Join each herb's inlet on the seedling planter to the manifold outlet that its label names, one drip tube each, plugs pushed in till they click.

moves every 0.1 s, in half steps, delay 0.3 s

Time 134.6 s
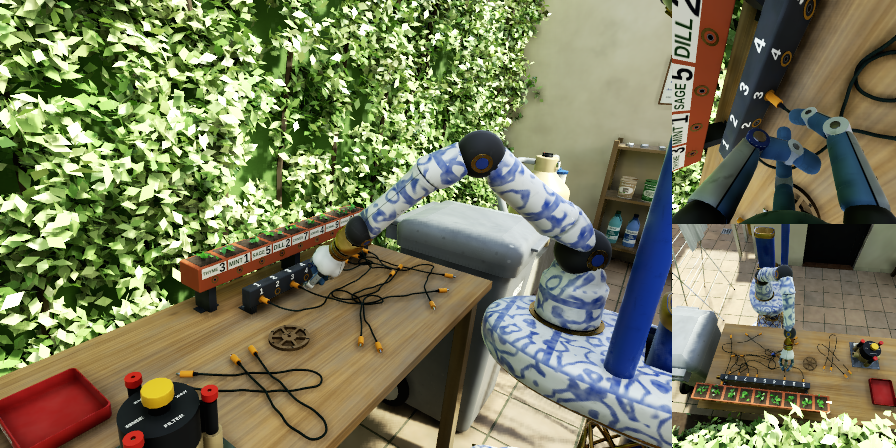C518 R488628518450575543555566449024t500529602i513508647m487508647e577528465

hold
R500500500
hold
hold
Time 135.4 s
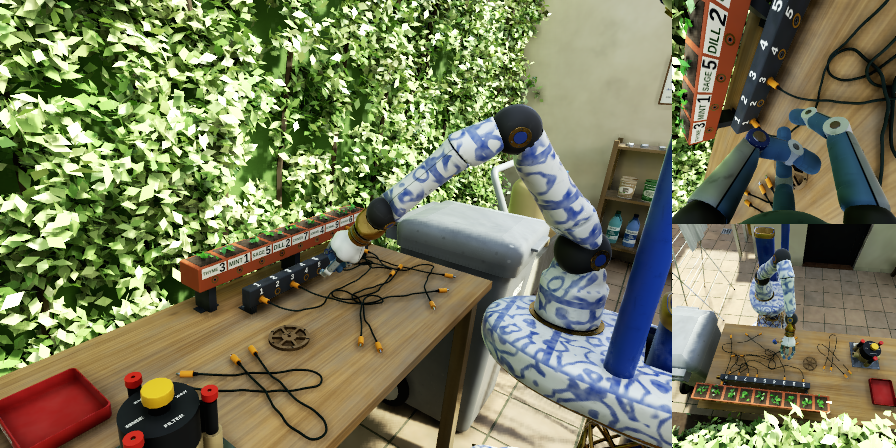C518 R498615510451575543555566448024t500529602i513508647m487508647e589516461

B500531500
B500536500
B500541500
B500544500
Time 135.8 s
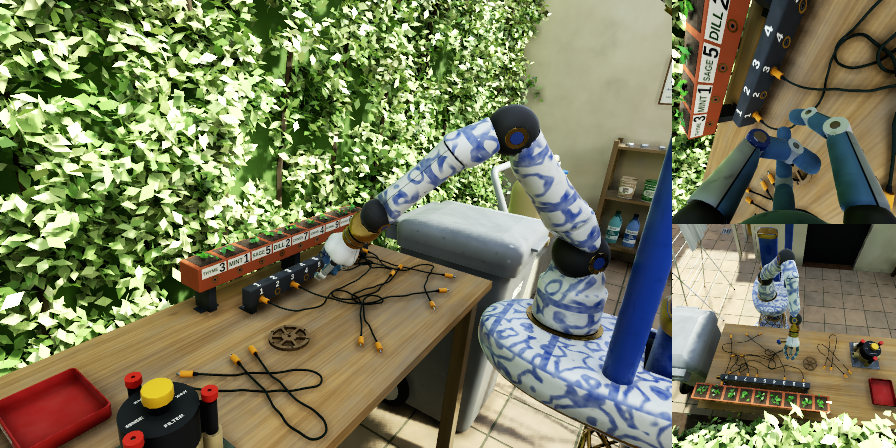C518 R494615504451576543555565449024t500529602i513508647m487508647e584516455

B500546500
B500548500
B500548500
B500546500
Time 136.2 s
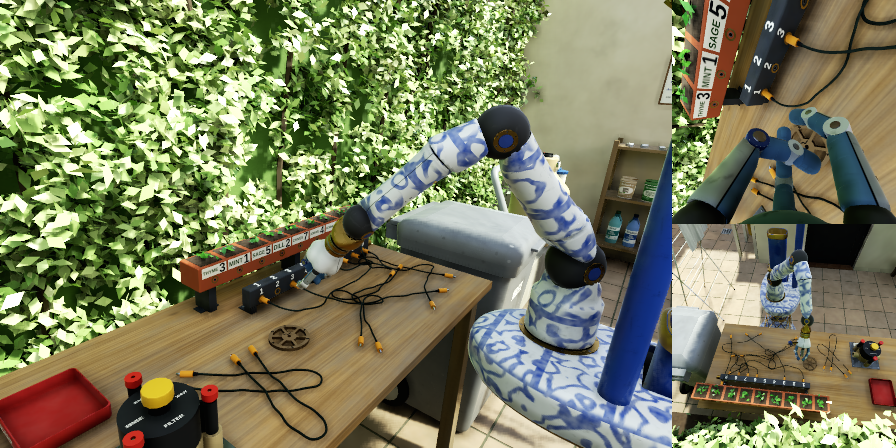C518 R483615490451576544555565449024t500529602i513508647m487508647e573516441

B500543500
B500540500
B500536500
B500530500
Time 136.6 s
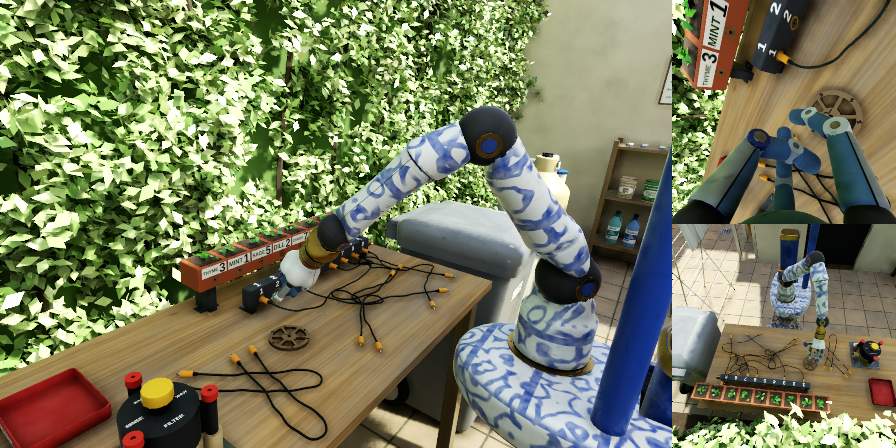C518 R470616473451576544556565449024t500529602i513508647m487508647e560516424

B500524500
B500517500
B500510500
hold
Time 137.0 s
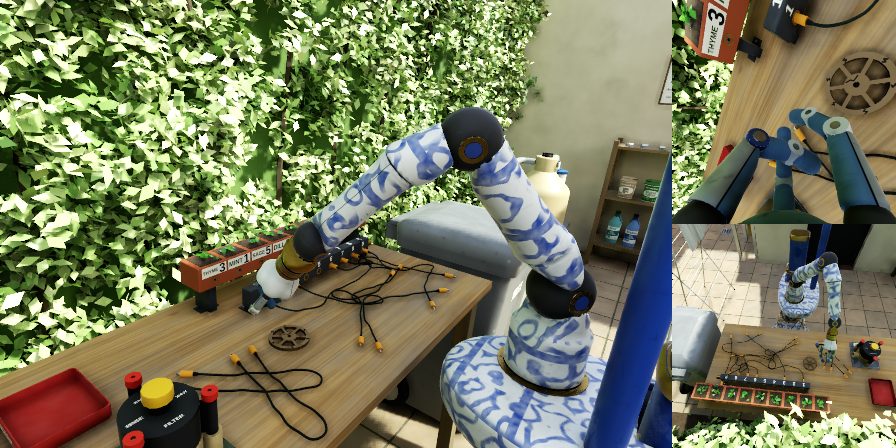C518 R460616460451576544556565449024t500529602i513508647m487508647e550516412

hold
R517522478498504499500
R532546456498512496500
R530558455496526495500
